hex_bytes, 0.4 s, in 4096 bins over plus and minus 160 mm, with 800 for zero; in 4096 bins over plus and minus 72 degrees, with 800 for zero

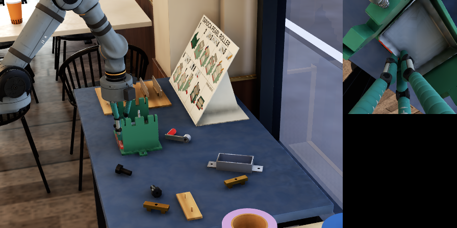R -193 850 1633, 1 100 0, 97 -1 25, 7. Base. Camera 880, -2 43 90, 100 4 0

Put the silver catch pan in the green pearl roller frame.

800800800800800800DA9800800800
